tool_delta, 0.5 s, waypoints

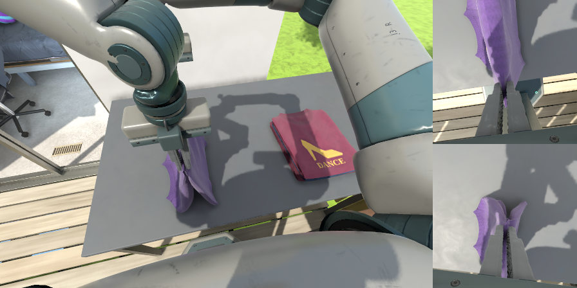R -124 350 419, 0 100 0, 98 0 19, 7. L -75 350 189, 0 100 0, 98 0 20, 7. Base. Head -12 55. Camera 1460, 0 82 57, 100 0 0

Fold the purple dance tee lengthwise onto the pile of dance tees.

R500500453500500500498 L500500453500500500497 E499500
